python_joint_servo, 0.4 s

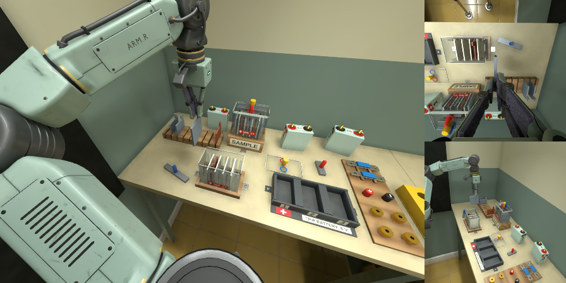R joints -63 118 64 99 -121 -105 -28, 659 30 248, 8 -1 -100, 34 94 1, 5. Torso joints 611. Base. Head -2 42. Camera 240 -3 497, 74 -3 -67, -3 -100 0
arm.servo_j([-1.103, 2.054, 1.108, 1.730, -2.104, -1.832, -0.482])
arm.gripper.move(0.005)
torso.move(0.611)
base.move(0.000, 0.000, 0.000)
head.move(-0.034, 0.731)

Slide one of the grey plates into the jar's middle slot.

arm.servo_j([-1.087, 2.043, 0.976, 1.939, -2.185, -1.807, -0.747])
arm.gripper.move(0.000)
